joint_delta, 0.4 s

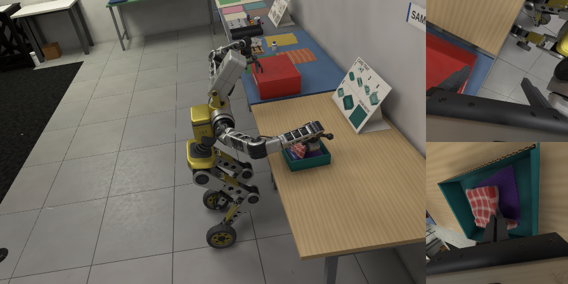R joints 126 63 -125 84 -48 84 12, 453 -323 880, -2 46 -89, 4 -89 -46, 3. L joints 169 66 -125 113 -46 115 -29, 269 307 1041, 0 0 -100, -97 -23 0, 110. Torso joints 228. Base. Camera 10 -1656 2006, -2 80 -59, 98 -9 -15

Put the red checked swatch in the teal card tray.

R479512498494494488475497 B500500500
